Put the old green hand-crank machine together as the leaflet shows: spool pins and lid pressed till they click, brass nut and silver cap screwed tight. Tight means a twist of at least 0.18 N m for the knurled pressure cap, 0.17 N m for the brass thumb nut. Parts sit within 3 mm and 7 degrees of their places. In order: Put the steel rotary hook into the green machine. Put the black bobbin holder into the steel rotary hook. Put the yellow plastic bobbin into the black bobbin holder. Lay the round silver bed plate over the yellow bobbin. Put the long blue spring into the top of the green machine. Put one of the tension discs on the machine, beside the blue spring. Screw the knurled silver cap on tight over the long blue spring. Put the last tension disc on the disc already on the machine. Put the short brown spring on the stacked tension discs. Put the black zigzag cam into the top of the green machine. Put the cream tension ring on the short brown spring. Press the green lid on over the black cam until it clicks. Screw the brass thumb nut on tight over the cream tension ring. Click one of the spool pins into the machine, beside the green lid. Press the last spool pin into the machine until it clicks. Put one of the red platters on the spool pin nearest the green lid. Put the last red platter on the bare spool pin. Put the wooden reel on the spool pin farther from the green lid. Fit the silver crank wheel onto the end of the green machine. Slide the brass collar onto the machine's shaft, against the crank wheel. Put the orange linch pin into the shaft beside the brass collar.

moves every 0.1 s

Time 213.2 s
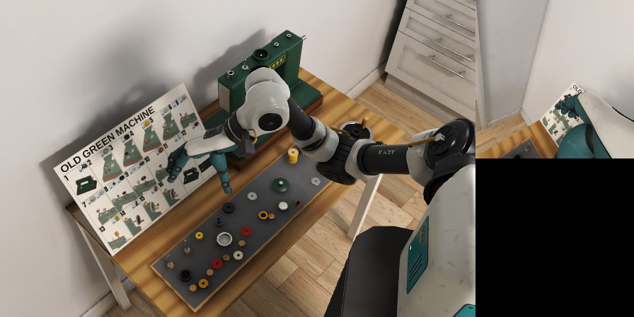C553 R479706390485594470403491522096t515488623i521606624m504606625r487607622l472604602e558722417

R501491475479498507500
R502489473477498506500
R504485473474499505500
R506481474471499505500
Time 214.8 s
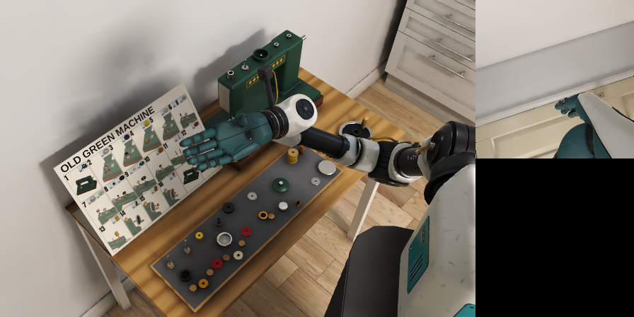C553 R488662389467427440414550486096t515488623i521606624m504606625r487607622l472604602e589730419

R498508541442491477500
R497518542441490477500
R495528544439489477500
R495539543439490477500
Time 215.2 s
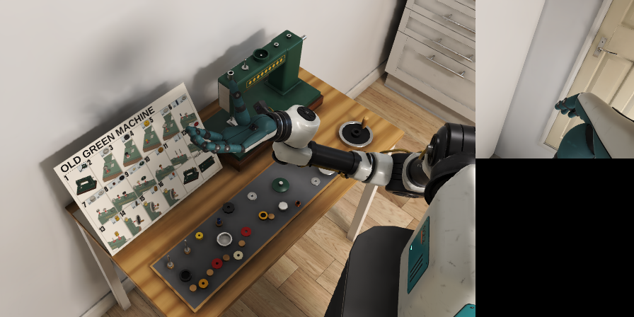C553 R486671409445417503436540435096t515488623i521606624m504606625r487607622l472604602e598733413

R496548540440490478500
R498557536439491478500
R500565531438492479500
R503571524438493479500
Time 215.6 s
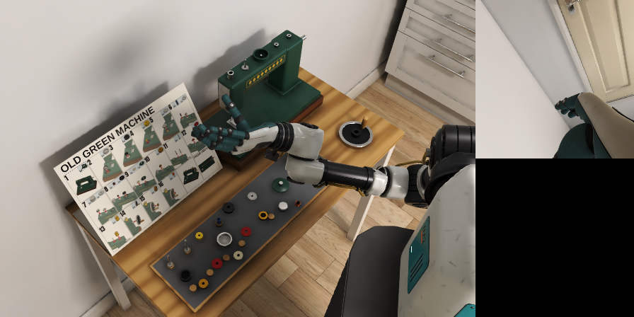C553 R485697426422462550451488414096t515488623i521606624m504606625r487607622l472604602e608735407

R506575518439495480500
R508577512442498481500
R508578508447502480500
R504573505457505478500
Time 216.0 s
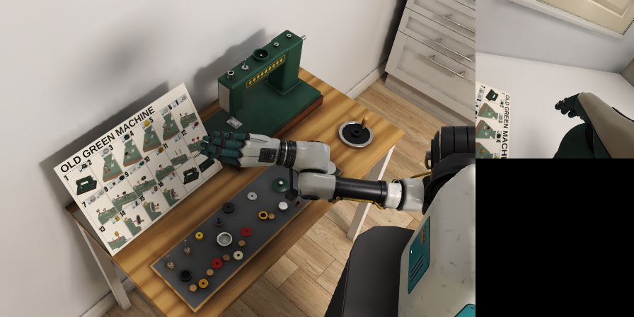C553 R489731432420527553442443442096t515488623i521606624m504606625r487607622l472604602e617736400

R499562503472506477500
R494547500486505478500
R492537500494503479500
R492529498498499480500
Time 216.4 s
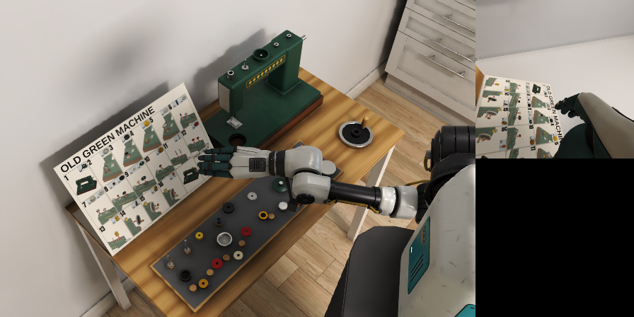C553 R487752432436559549423452457096t515488623i521606624m504606625r487607622l472604602e613738396

R493526494500497481500
R494523491501495482500
R496520489501493484500
R497517487501491485500
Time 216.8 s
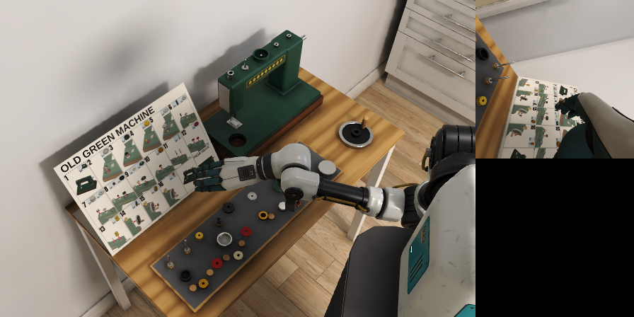C553 R486762428448573545418472450096t515488623i521606624m504606625r487607622l472604602e605740394

R498515485500491485500
R498512484500490486500
R499510483499489488500
R500508483499489490500
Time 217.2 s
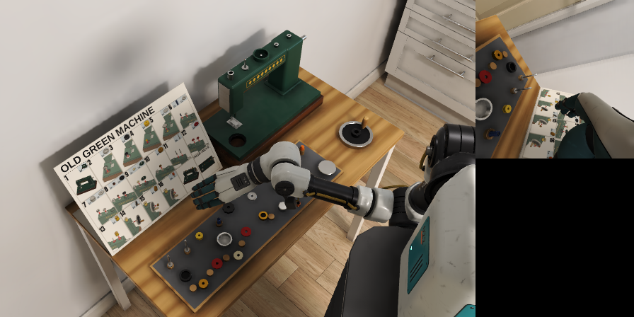C553 R486767422456582538422487439096t515488623i521606624m504606625r487607622l472604602e598741394

R501506484500489491500
R501504484500489491500
R501503485500490492500
R501502486499490493500
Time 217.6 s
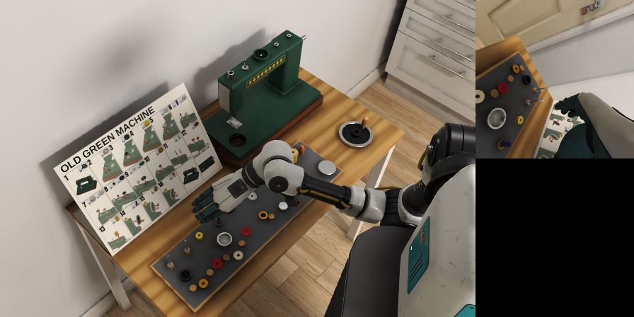C553 R486770416461586532431495428096t515488623i521606624m504606625r487607622l472604602e593742393

R501501487499491494500
R501500489500492495500
R501499490500493497500
R502499492500494497500
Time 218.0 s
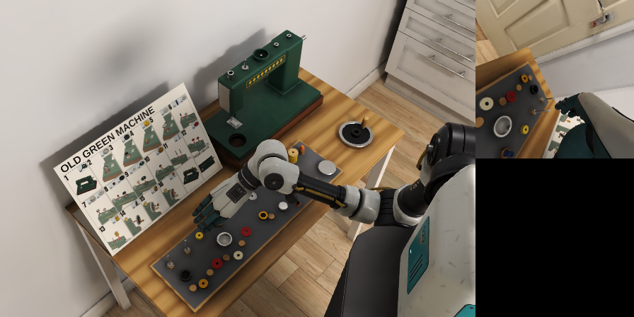C553 R487771411463589527439499421096t515488623i521606624m504606625r487607622l472604602e590742392

R501499493499495498500
R500499495500497498500
R500499497500498499500
hold
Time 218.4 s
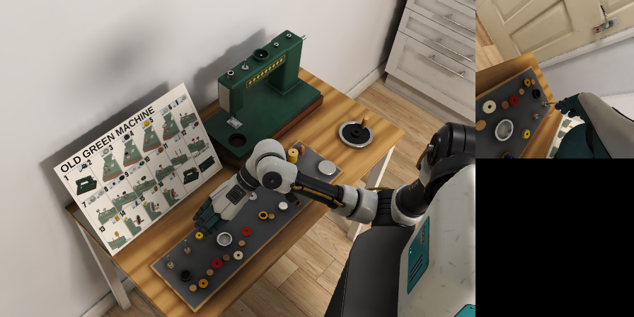C553 R487771410464590525443500418096t515488623i521606624m504606625r487607622l472604602e588742392

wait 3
R500498498
hold
R500497498
hold
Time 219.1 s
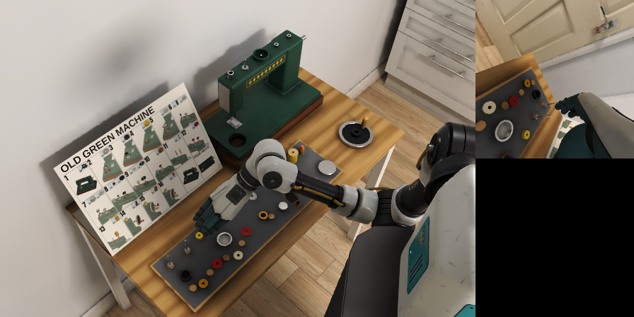C553 R487770410464590525443500418096t515488623i521606624m504606625r487607622l472604602e588742392

hold
R500499499
hold
Ri499500500m500496500
Ri498500500m500476497r500484501l500495502
Ri496500500m501450480r500456492l502471507
Ri495500500m502446456r502439465l506443491
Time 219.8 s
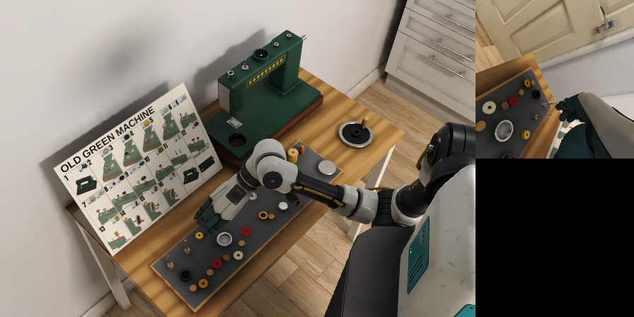C553 R487770410464590525443500418088t515488623i519606624m504577620r487585622l472594607e588742392

Rm502467457r503454448l507443463
Rm501489475l504469455
Rl501493469
Rm500499495l500500490
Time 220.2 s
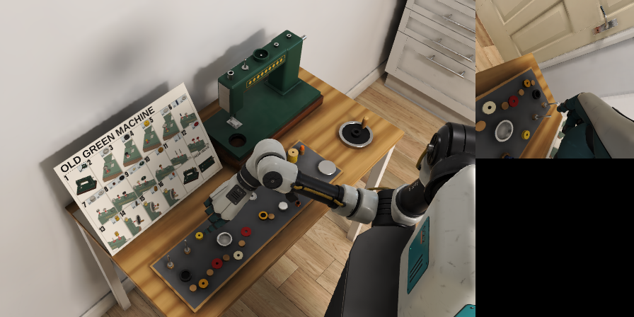C553 R487770410464590525443500418071t515488623i515604624m506544578r490539571l478539564e588742392

R500499499t500503501i500497501r500501496l501500495
R500503499t500512501i500488501r500501496
R500508498t500511501i500488501l500501498
R500517498t500511500i500490496
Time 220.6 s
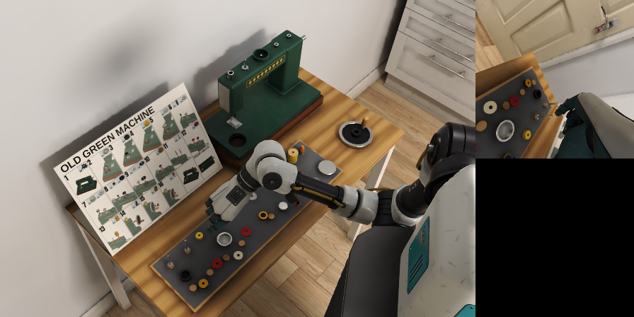C553 R487772410464590525443500418055t515498625i515592626m506544574r490540566l479539560e588742392

R500525498t500509495i500490488
R501531498t500511489i501489483
R501534498t501513486i500493491
R501533498t501515496i501490499m500500498r500500498l500500499
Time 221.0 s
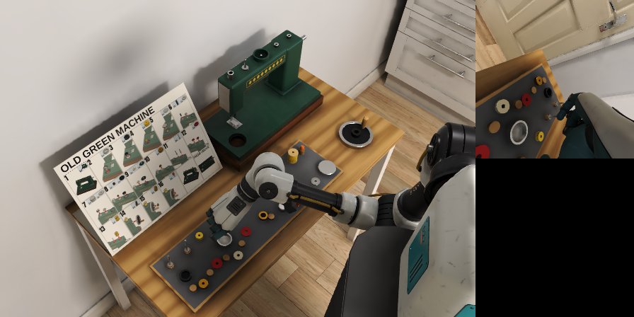C553 R487784409464590525443500418034t516512614i516579611m506544574r490540566l479539560e589742389

R500530498t500502495i500499497m501500500r499500500l501500500
R500524499t499505496i500495497m500500499r500500499l500500499
R500519499t499495496i499505497m500500501r500500501l500500501
R500513499t500498496i500503498
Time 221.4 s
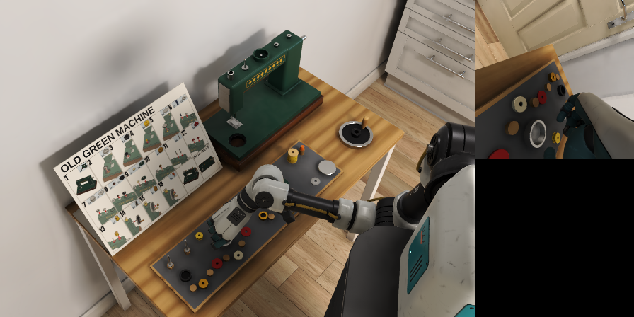C553 R487794409464590525443500418025t516519610i516574609m506544573r490540565l479539559e588743387

R500508499
R500503500i500501499
hold
hold
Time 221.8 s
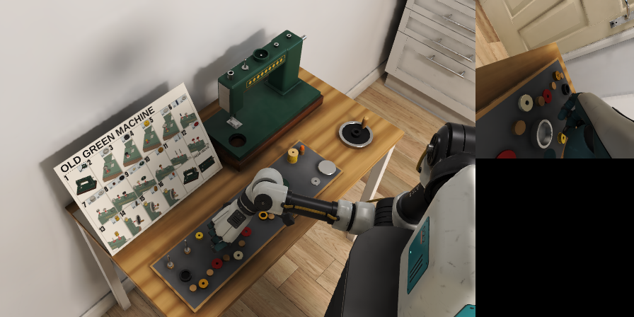C553 R487798409464590525443500418030t516516607i516578607m506544574r490540566l478539560e588743387

hold
R499502499
R499505498
R499509498
R500511499
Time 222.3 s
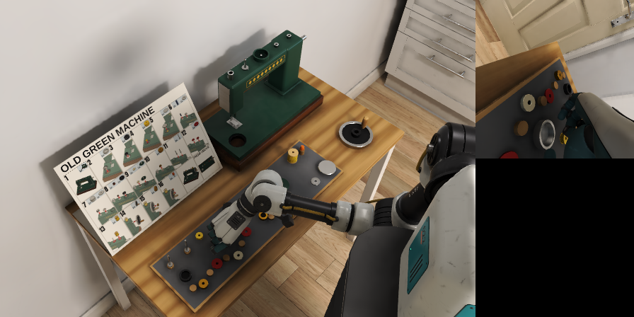C553 R487800409464590525443500418030t516516607i516578607m506544574r490540566l478539560e587743387

R500510499
R500506499
R500502499
hold
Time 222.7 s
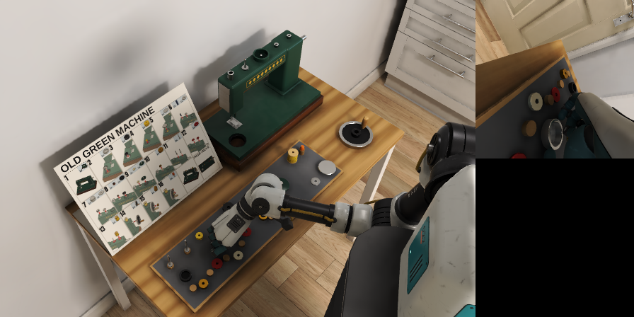C553 R487803409464590525443500418030t516516607i516578607m506544574r490540566l478539560e587743386

hold
R501500499t500505500i500495501
hold
Ri501495500
R500499500t501503500i501495500
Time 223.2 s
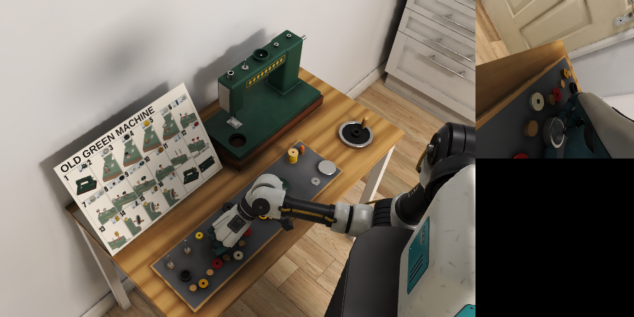C553 R487803409464590525443500418024t516520607i516574608m506544574r490540566l478539560e587743386

Rt500500499i500498499l500500499
Rt500502499i500496499m500500497r500500497l501500497
R500499499t500503499i500496498
Rt501504499i501496499m500500497r500500497l501500497
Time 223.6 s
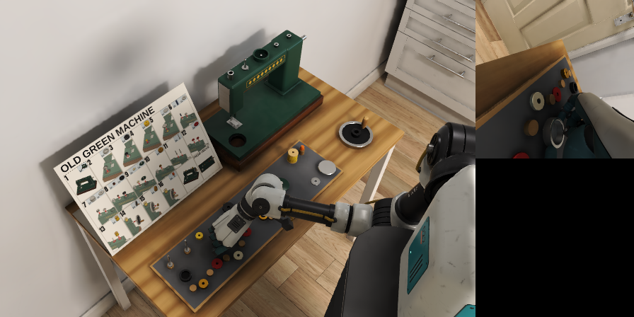C553 R487804409464590525443500418023t516520606i517572608m506544572r490540564l479539558e587743387

R500495499t501505499i501495499m500500497r500500497l501500497
R500490499m500500497r500500497
R500482499m500500497r500500497l500500498
R500476500m500500497r500500497l500500498
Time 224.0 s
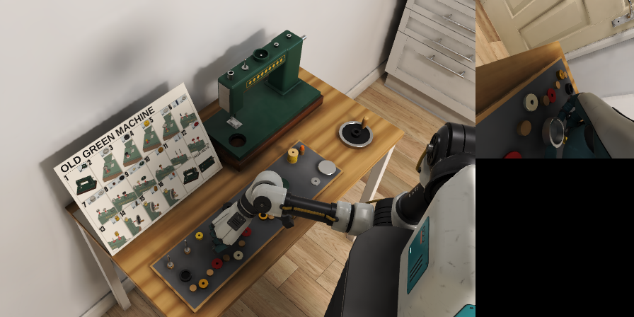C553 R487799409464590525443500418022t517521606i517572608m506544568r490540560l479539554e588743387

R500473503500501500500
R502474509500502500500m500500497r500501498l500501498
R505478522500504500500
R508484535500507500500
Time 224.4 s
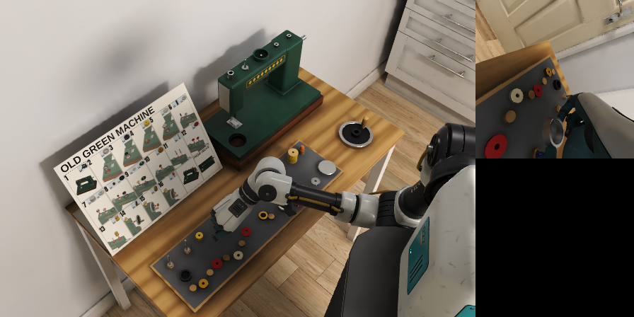C553 R489790415465590527440500420022t517521606i517572608m506544564r490541558l479540552e590742391

R511489546500509500500m500501499r499501499l500501499
R512492553500510500500
R512493556500510500500
R512493556500511500500r500502499
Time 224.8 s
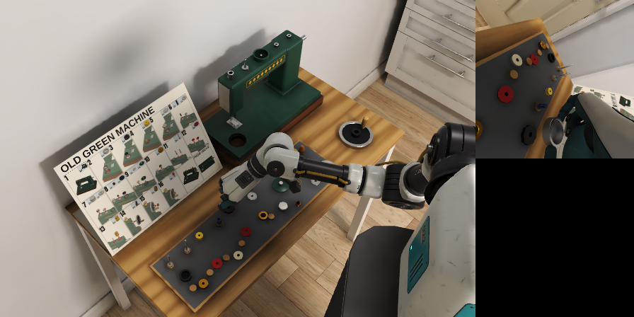C553 R494787437469590531429500429023t517521606i517572608m506545564r490541557l478541551e596736407

R513493556500511500500
R513493556501511500500
R513493557501511500500
R511493556501510500500
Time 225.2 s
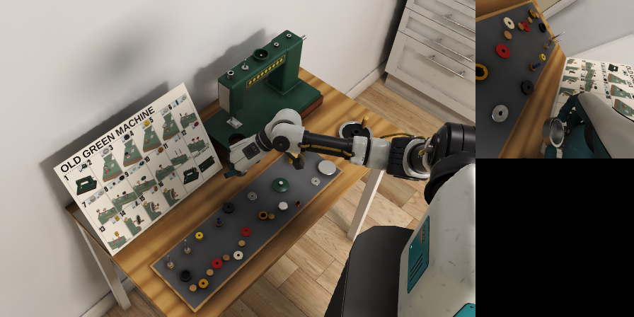C553 R499785457473590535420500440023t517521606i517572608m506545564r490543556l478541551e599728421

R507495556500510500500
R502497554500511500500
R495502549500510500500
R489505544501509500500
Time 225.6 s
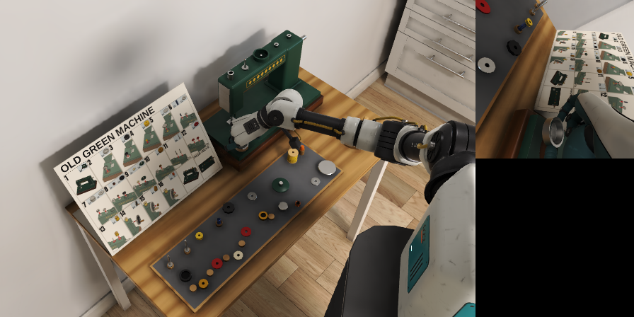C553 R500785482479590538412499453023t517521606i517572608m506545564r490543556l478541551e593722428

R488506531501506500500
R492504518501504500500
R497502506
hold
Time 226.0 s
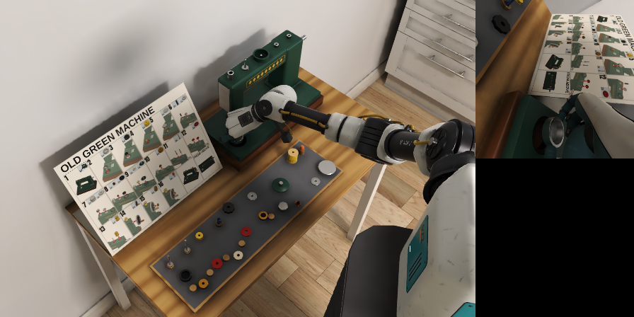C553 R497788490481590540410500457023t517521606i517572608m506545564r490543556l478541551e582721429

hold
hold
hold
R500500500499500499500
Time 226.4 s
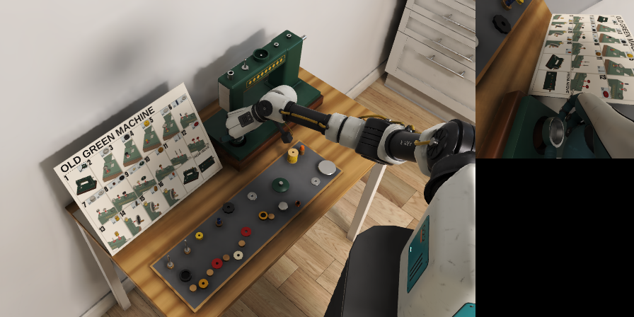C553 R497788489481590540410500457023t517521606i517572608m506545564r490543556l478541551e582721429

R500502502498500499500
R501505502497500499500
R501506501
R501505499499500500500
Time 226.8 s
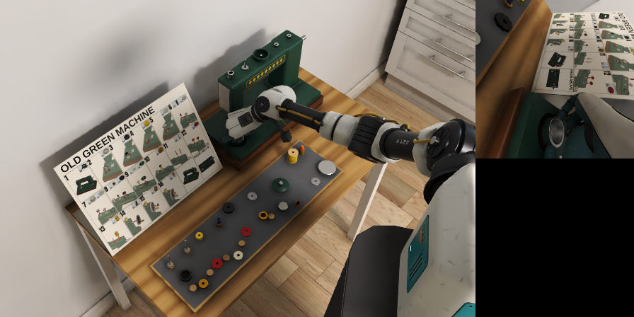C553 R497791491482591537410499457023t517521606i517572608m506545564r490543556l478541551e578720429

R500502499
R501501498
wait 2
Rt500502500i501497499
R501500499t501500500i500499500
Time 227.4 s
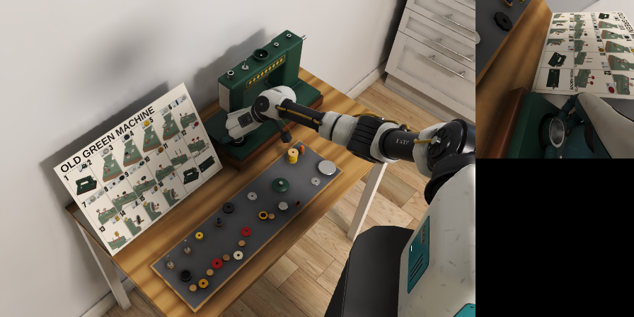C553 R497791491482591537410499457023t517521606i517572608m506545564r490543556l478541551e577719429

Rt500498500i500502500
R501499498t499496500i499504500
R502496495500499500500t498494502i499506501m500499503r500499502l500499502
R504491490500498500500t499494502i499507501m500499506r500500504l501497503
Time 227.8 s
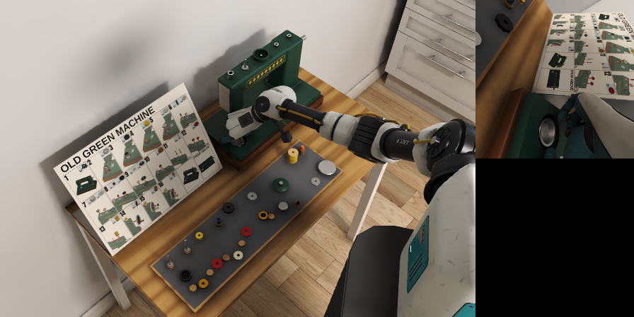C553 R498790490481591536410499457030t515516607i516577608m506544565r490542558l478540552e578720429

R509483481500495500500t500497501m500500506r500499504l500499505
R512476470500493499500t501500500i500501500m500500506l500500503
R511477458499490499500i500499500m500500505r500497504l500500502
R505482452499489499500r500498505l501500502
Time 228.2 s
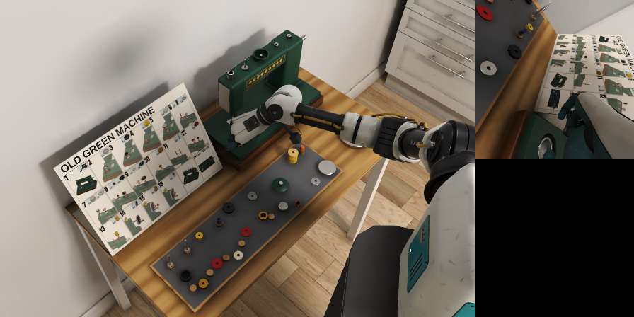C553 R501783477479592534415500447032t516515608i516580608m506544573r490540563l478539556e592721430

R495491448499488499500i500499500r500498503
R485499447499487499500r500500502l500500502
R479504447499487499500l500500502
R477505446499488499500r500501501
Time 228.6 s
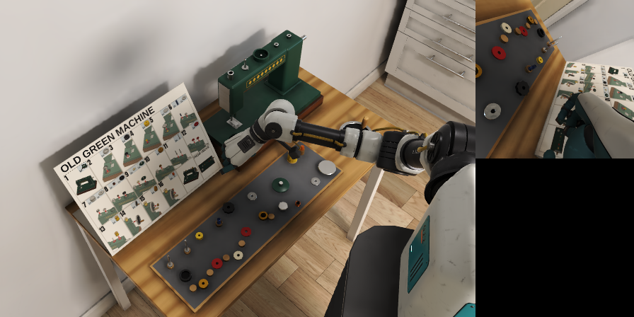C553 R496782459475592530424500435032t516515608i516579608m506544574r490540565l478539559e594726424

R477506446499488499500
R477505446499488499500
R477505447499488499500
R477505446499488499500
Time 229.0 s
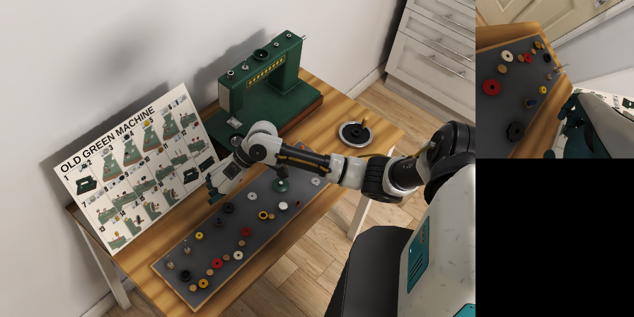C553 R485786435471593523438500422032t516515608i516579608m506544574r490540566l478539559e584734411

R477506447500488499500
R477506446500488500500
R477505446499488500500
R477505446499487499500
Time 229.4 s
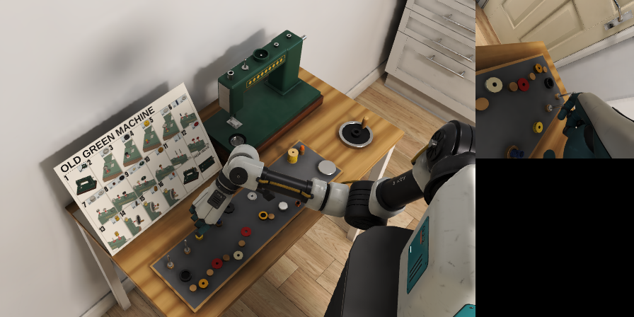C553 R476789413468593518452500412032t516515608i516579608m506544574r490540566l478539559e573738396

R478505447499488499500
R478506447499488499500
R479507448500488499500
R480507452500489499500
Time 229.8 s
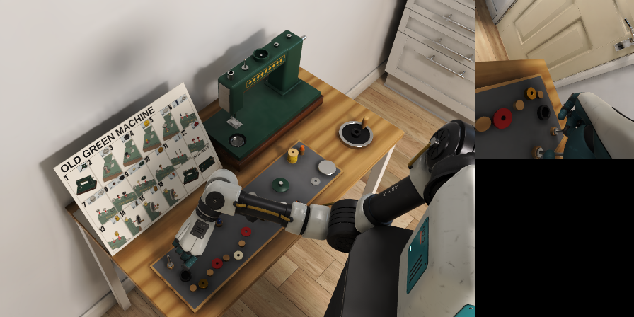C553 R466792392467594511468500405032t516515608i516579608m506544574r490540566l478539559e561737382

R485511462500492499500
R490513475500495500500
R495512487500497500500
R499509495
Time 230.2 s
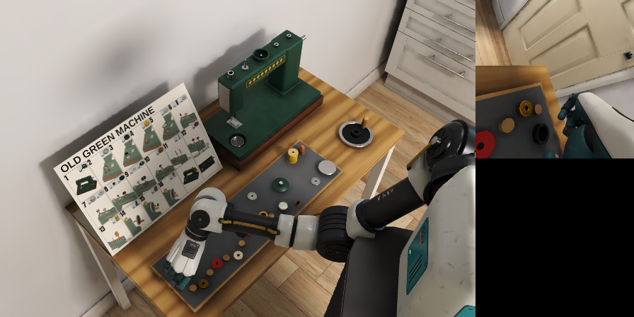C553 R462797383467594509474500403032t516515608i516579608m506544574r490540566l478539559e553734376

hold
R501501500
hold
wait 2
R501502499t500503500i500499500
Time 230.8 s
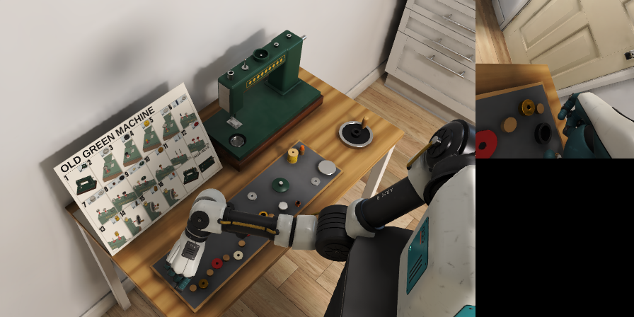C553 R462798383467594509474500403032t516515608i516579608m506544574r490540566l478539559e553734376

R501505498t500508499i501492498m500500499r500500499l501500499
R501509498t500503499i501496499m500500501r499500500l501500500
R501510498t500505498i501495498m500500499r500500499
R501509498t500499499i500501500m500500501r500500501l500500501
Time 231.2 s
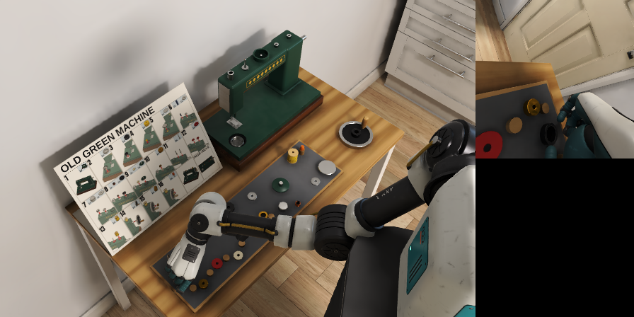C553 R462802382468594509474500403023t516520607i517573607m506544574r490540566l479539559e552733376

R500505499t500499500
R500502499
hold
hold
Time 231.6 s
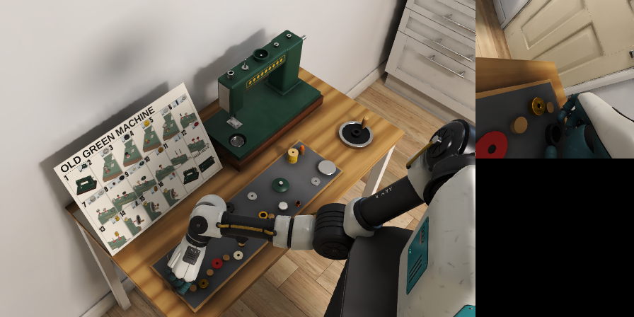C553 R462804382467594509474500403025t516519606i517574607m506544575r490540567l479539560e552733376

hold
R501499499t501504500i500496501
hold
Ri501495501
R501500500i501495500
